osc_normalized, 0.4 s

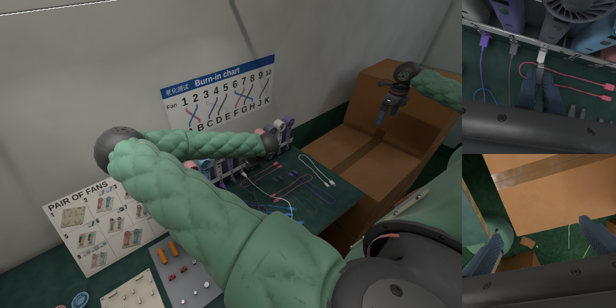R 462 -700 245, 0 0 -100, 0 -100 0, 110. L 697 -86 124, 47 2 -88, 4 -100 0, 11. Base. Camera 122 372 842, 64 -40 -66, -57 -82 -5

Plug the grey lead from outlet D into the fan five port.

[0.001, 0.002, 0.001, 0.000, 0.000, 0.000, -1.00, 0.145, -0.020, -0.026, 0.009, 0.001, -0.043, 1.00, 0.000, 0.000, 0.000]
